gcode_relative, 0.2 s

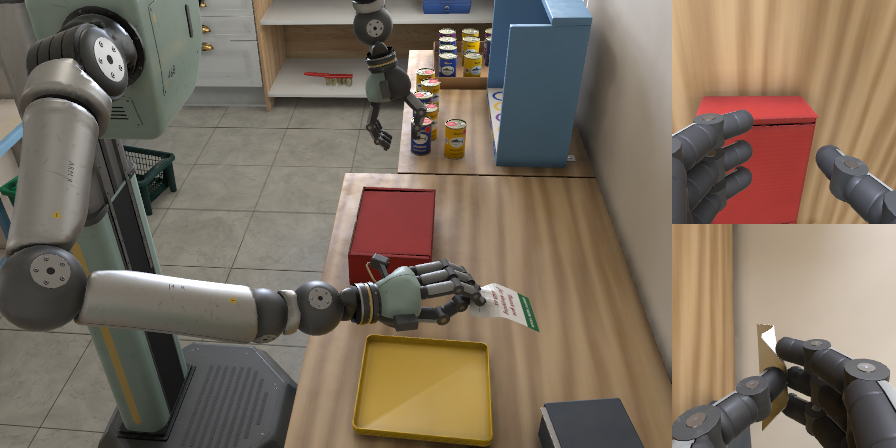R 644 -327 980, 93 35 -14, 13 5 99, 0, tips 0 -7 145, 23 4 146, 0 8 146, -23 3 146. L 521 149 989, 24 -12 -96, 97 -2 24, 44, tips 0 32 145, 23 -30 147, 0 -30 147, -23 -30 147. Base. Camera 573 -1073 1642, -13 80 -58, 99 13 -5

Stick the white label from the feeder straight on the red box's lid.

T1 G91 G1 X-28.5 Y60.8 Z-2.0 A0.1 B-0.1 C-1.5 S0.0
T2 G91 G1 X0.4 Y0.0 Z-0.2 A0.0 B0.0 C0.0 S43.5
